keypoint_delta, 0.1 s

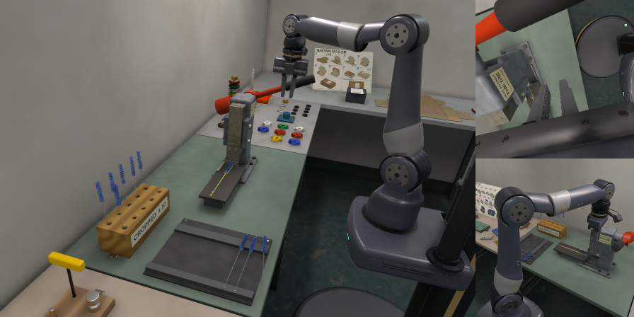R 194 341 1170, -1 100 0, 96 1 -29, 18. Base. Camera 660, 3 46 89, 100 -6 0

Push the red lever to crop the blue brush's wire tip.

R519468537500500501500499501 B500500500
